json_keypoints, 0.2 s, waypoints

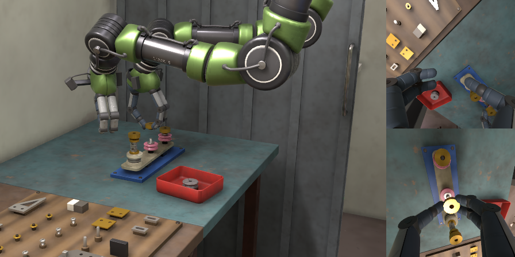R 569 -30 111, -18 0 -98, -98 3 18, 18, tips 0 -18 144, 12 17 145, -12 17 145. L 578 183 154, 0 -1 -100, 67 -74 0, 46, tips 0 32 130, 12 -31 131, -12 -31 131. Base. Camera -99 1277 560, 37 -88 -30, -92 -39 2
{"right": {"points": [591.1, -29.9, 229.0, 588.0, -30.4, 107.5, 550.5, -29.0, 114.5], "thumb": [0.0, -18.3, 143.6], "index": [11.5, 16.6, 144.6], "middle": [-11.5, 17.3, 144.7]}, "left": {"points": [578.3, 183.4, 274.1, 600.3, 158.0, 154.3, 556.2, 207.3, 154.0], "thumb": [0.0, 32.2, 129.6], "index": [11.5, -31.2, 131.0], "middle": [-11.5, -31.1, 130.9]}, "base": [0.0, 0.0, 0.000]}

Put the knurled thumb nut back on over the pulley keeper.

{"right": {"points": [591.5, -29.8, 214.3, 581.9, -29.5, 94.1, 558.8, -28.7, 98.3], "thumb": [0.0, 21.6, 117.7], "index": [11.5, -14.3, 127.7], "middle": [-11.5, -15.9, 126.5]}, "left": {"points": [578.1, 182.8, 273.8, 600.1, 157.9, 153.9, 556.1, 207.1, 153.8], "thumb": [0.0, 32.2, 129.5], "index": [11.5, -31.3, 130.9], "middle": [-11.5, -31.2, 130.8]}, "base": [-0.1, -0.1, 0.000]}
